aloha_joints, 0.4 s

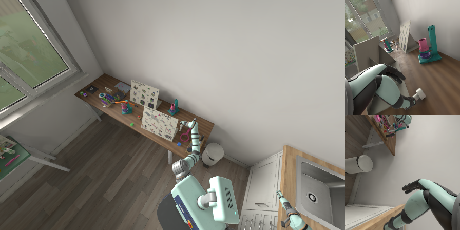R joints 59 92 -44 106 -86 41 118, 567 -323 300, 57 -10 -82, 36 92 14, 81, tips 13 -9 104, 18 87 105, 4 88 106. L joints 54 10 66 89 -35 -95 96, 441 635 139, 27 27 -93, 59 -81 -6, 46, tips 13 -10 104, 18 -68 105, 4 -69 105. Torso joints 214. Base. Camera -109 97 1370, 34 47 -82, 83 -56 2
[0.946, 0.170, 1.160, 1.549, -0.617, -1.650, 1.668, 0.57, 0.013, -0.010, 0.104, 0.018, -0.068, 0.105, 0.004, -0.069, 0.105, 1.027, 1.614, -0.763, 1.855, -1.504, 0.722, 2.066, 1.00, 0.013, -0.009, 0.104, 0.018, 0.087, 0.105, 0.004, 0.088, 0.106, 0.214, 0.000, 0.000, 0.000]

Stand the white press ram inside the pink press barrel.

[0.880, 0.160, 1.273, 1.551, -0.551, -1.672, 1.590, 0.57, 0.013, -0.009, 0.104, 0.018, -0.068, 0.105, 0.004, -0.068, 0.105, 1.028, 1.612, -0.764, 1.853, -1.505, 0.723, 2.065, 0.99, 0.013, -0.008, 0.104, 0.018, 0.087, 0.105, 0.004, 0.088, 0.106, 0.214, 0.000, 0.000, 0.000]
